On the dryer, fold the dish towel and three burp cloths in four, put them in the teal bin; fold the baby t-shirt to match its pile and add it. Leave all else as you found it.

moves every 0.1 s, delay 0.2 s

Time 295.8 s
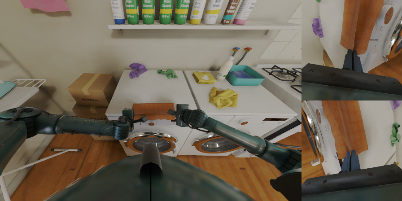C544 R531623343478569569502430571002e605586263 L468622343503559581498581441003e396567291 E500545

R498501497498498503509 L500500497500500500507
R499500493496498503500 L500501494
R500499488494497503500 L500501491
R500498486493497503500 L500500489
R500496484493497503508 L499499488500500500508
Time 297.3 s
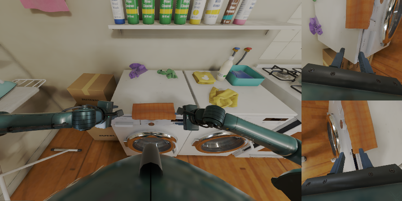C544 R531616327464579550503448585041e615575259 L447603335512571569486571430040e371548272 E500545

R501497498 L479482502496505501500
L493494500
R500500500 L500500500499501500500
L500501500
hold
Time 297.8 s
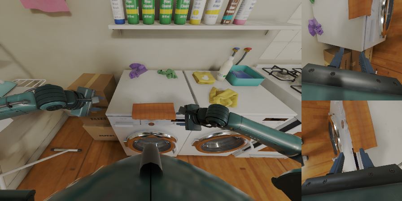C544 R532613325464580549503449586044e616574259 L433592336518576562478564427044e364540257 E500545

hold
R498500500499499501500
R494501498500497502500
R488502497501494503500
R482503494501491505500
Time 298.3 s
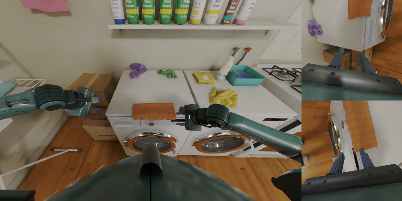C544 R532613325464580548503449586044e616574259 L433592336519577561478564427044e364540257 E500545

R476503493501488507500
R471502491502486510500
R467500489504485512500
R464497488506484514500
R463494488508484516500
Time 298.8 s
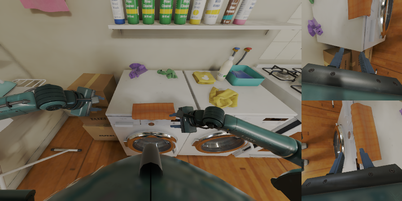C544 R521615322447574542493447584044e614576259 L433592336519577561478564427044e364540257 E500545

R463490490510486519500
R465487492512489520500
R469484496514493521500
R474482500515497521500
R481482505516502520500e493510499
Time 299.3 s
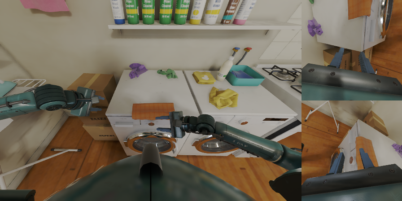C544 R502611317419547535491431572044e611582258 L433592336519577561478564427044e364540257 E500545

R488483510518507518500e491512498
R496486514518512516500e491513496
R504491517516517513500e490513495
R513499522515522509500e490513495
R519505522513525505500e490512495
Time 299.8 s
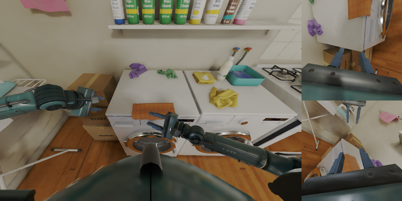C544 R493602319412505547521414547044e607588257 L433592336519577561477564427044e364540257 E500545

R525512521511528500500e490512495
R529519518508529496500e490512494
R531524514505529492500e490511494
R533527510502528489500e491510494
R533529505500526487500e491509494
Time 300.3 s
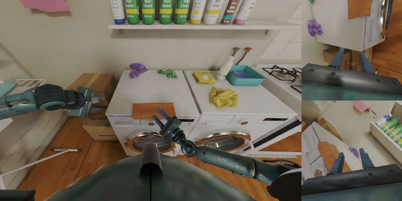C544 R504606330442486580539409513044e602594255 L433592336519577561478564427044e364540257 E500545

R532530501498524486500e492509495
R530529497496522486500e492508495
R526526495495519486500e493507496
R523522493495516487500e494505496
R519518493496512489500e495504497
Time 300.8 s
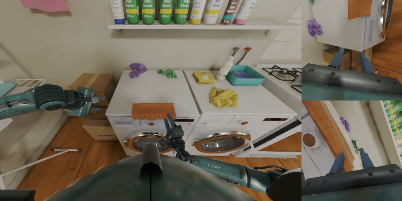C544 R520621332481496598519402500044e597598252 L433592336519577561478564427044e364540257 E500545

R514514494496509492500e496503498
R509510496497506495500e497503499
R505505497499504497500e498502499
hold
R500500500500500500500
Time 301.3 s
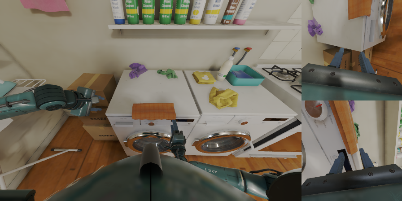C544 R529630328502505600501400505044e595600251 L433592336519577561478564427044e364540257 E500545

hold
hold
R501499508
R502498515501500500503
R502498518
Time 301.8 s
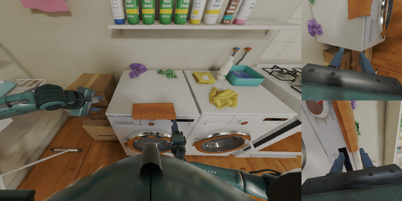C544 R530630328503505600500400505044e595601250 L433592336519577561478564427044e364540257 E500545

R502499517501500500500
R501499515
R501499513
R500499511
R500499510500500500491
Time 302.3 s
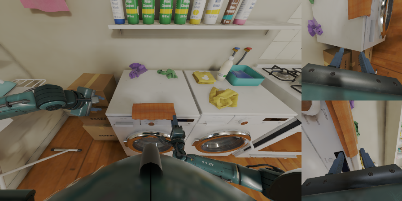C544 R531630337504504600500400504047e594600254 L433592336519577561478564427044e364540257 E500545

R500497505
R500494500500500500487
R500492496
R500493495500500500490
R500494495
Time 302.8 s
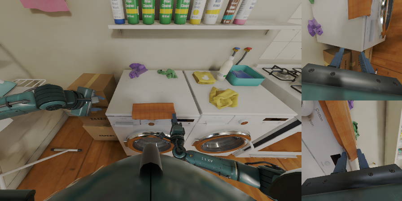C544 R531628340503504600500400504028e593600256 L433592336519577561478564427044e364540257 E500545

R500495497500500500497
R500497500
R500500503500500500497
R500502505
R500502505500500500486
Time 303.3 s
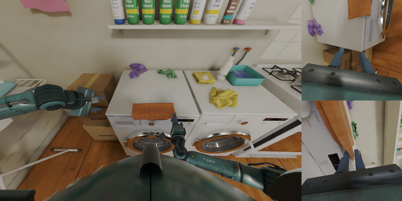C544 R531625338503504600500400504014e595599255 L433592336519577561478564427044e364540257 E500545

R500502504
R500502502
hold
hold
hold
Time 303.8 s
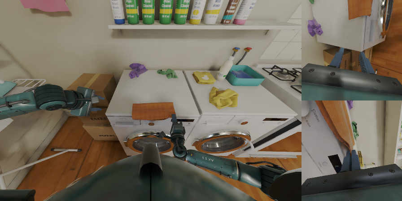C544 R531626340503504600500400504003e594600256 L433592336519577561478564427044e364540257 E500545

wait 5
R500497500500500498500
R499494500500499495500
R498492500500499493500
R497491499500499492500
R497490500499500492500e502496506
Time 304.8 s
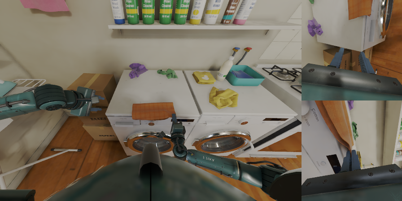C544 R531625340503504600495400504003e594599256 L433592336519577561478564427044e364540257 E500545

R498489500499500491500
R497488500499499490500
R497488500500499489500
R497487500500499488500
R496486500500499487500
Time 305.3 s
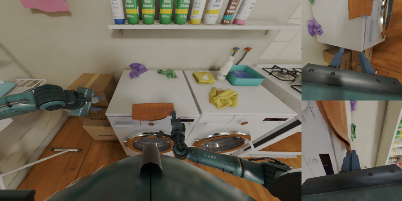C544 R529619340502505600479402505003e596597258 L433592336519577561478564427044e364540257 E500545

R495485500499499487500
R493485499500499487500
R491486499500499486500
R490486500500499485500
R490486500500498485500
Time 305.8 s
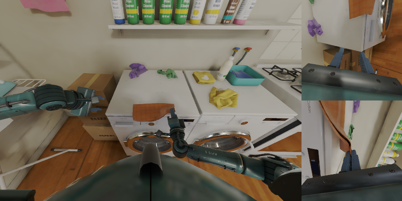C544 R527612340502505600457410505003e596596261 L433592336519577561478564427044e364540257 E500545

R490485500500498484500
R488486500500499484500
R486486500500499483500e492497514
R485487500500498483500e491497515
R484488500500498483500e490498514
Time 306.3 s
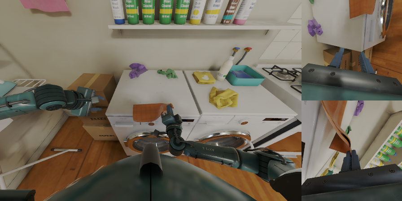C544 R521604340501505600433426505003e593595266 L433592336519577561478564427044e364540257 E500545

R484489499500498482500e488499513
R483489499500499482500e487498514
R482491500500499482500
R481493500500498482500
R481494500501498481500
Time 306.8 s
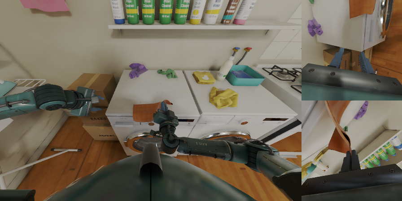C544 R512598340500505600413451503003e588594273 L433592336519577561477564427044e364540257 E500545

R480495500501498481500
R480496500500498481500
R480496500500498481500
R480498499500499482500
R479501499501499482500
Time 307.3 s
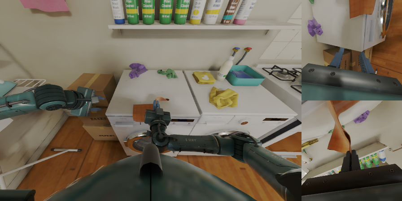C544 R502595340499505600401484500003e579593280 L433592336519577561478564427044e364540257 E500545

R479503500501498481500
R480504500500498481500
R481504500500498482500
R481505499500498482500
R482507500501498482500
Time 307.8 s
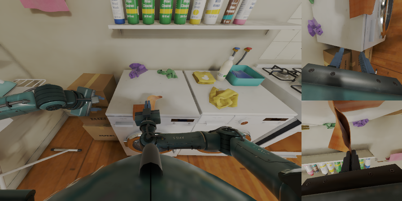C544 R491596340498505600402518497003e569592286 L433592336519577561477564427044e364540257 E500545

R483509500501499482500
R484510500500499482500e482495507
R484510500500498482500
R485511500500498483500
R486512500500498484500
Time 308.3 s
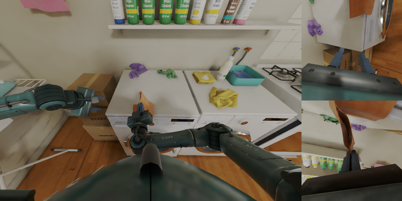C544 R482600340497505600413549495003e559590289 L433592336519577561478564427044e364540257 E500545

R488513500501499484500
R489513500501499484500
R490513499501499484500
R490513500500498485500
R491513500500498486500
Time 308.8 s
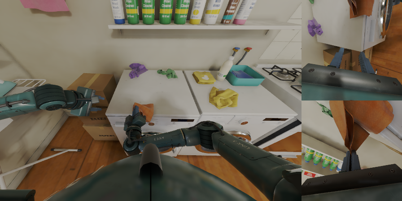C544 R475606340497505600431573494003e552589291 L433592336519577561478564427044e364540257 E500545

R492513500500499486500
R494513499501499487500
R496513499501499488500
R497513500500499488500
R497512500500499489500
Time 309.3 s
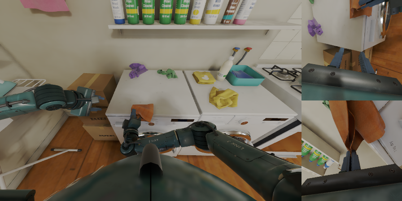C544 R471613340496505600452588494003e546588291 L433592336519577561478564427044e364540257 E500545

R498512500500499490500
R498511500500499490500
R498509500500499491500
R498508500500499492500
R498508500500499493500
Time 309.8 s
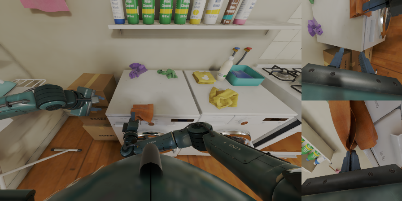C544 R470619340495505600470595493003e543589290 L433592336519577561478564427044e364540257 E500545

R498507500501500494500
R499504500501500496500
hold
hold
hold
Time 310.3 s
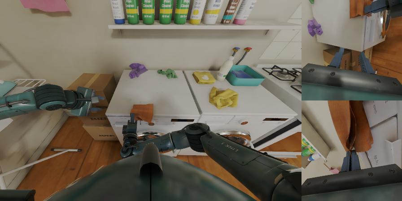C544 R469622340495505600480598494003e541589289 L433592336519577561478564427044e364540257 E500545

L506502504499500501497
L512504507498500501494e506497520
R500500500 L518506511497500501500
L520507513496500501496
L524508514495500501500
L527509516495500502495
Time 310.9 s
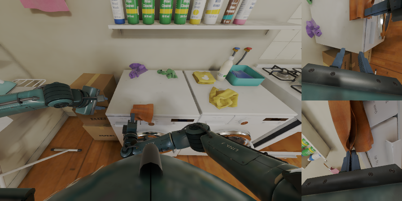C544 R469622340495505600480598494003e541589289 L438593339518578560477562425038e367539264 E500545

L529510517495500502500
L531510519494500502495
L533510520494500502500e531500537
L534510520494500502494e535498536
L534511520494500502500
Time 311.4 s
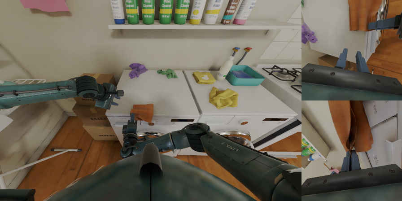C544 R469622340495505600480598494003e541589289 L450598346516584552475555420025e379540283 E500545

L533511520494500502497
L532514517495500501500
L530516513497500501500
L527520509
L525521506
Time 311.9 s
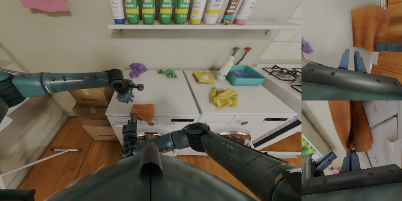C544 R469622340495505600480598494003e541589289 L470604358513590542473544414015e399541300 E500545

L522521504
L519518503
L516515503
L513512502
L507507501
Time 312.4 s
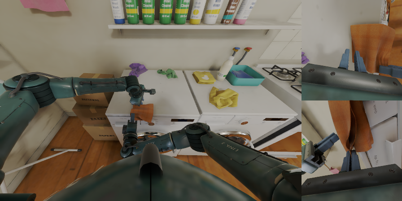C544 R469622340495505600480598494003e541589289 L482614361512591541473542413015e412547305 E500545

hold
hold
hold
L500501500
L500504500
L500506500
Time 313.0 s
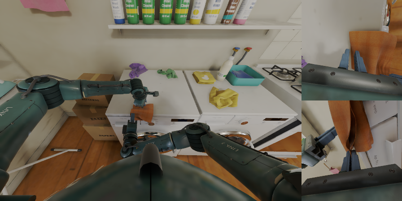C544 R469622340495505600480598494003e541589289 L486618362512590541473543414015e415549306 E500545

L500506500
L500506500
L500506500500499499500e501501500
L500506500e501500500
L500505500
